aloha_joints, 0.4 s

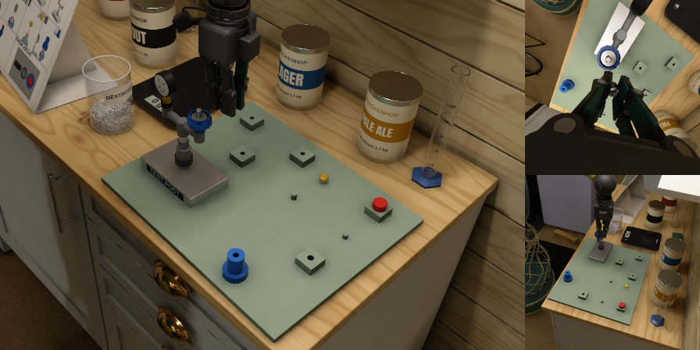R joints 147 -9 -26 94 24 -61 53, 760 -359 222, 0 0 -100, 99 13 0, 13. Torso joints 593. Camera 123 -903 827, 60 43 -68, 63 -77 6
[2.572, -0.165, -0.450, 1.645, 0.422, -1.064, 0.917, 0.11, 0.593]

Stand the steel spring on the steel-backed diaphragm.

[2.620, -0.212, -0.418, 1.715, 0.439, -1.059, 0.934, 0.08, 0.593]
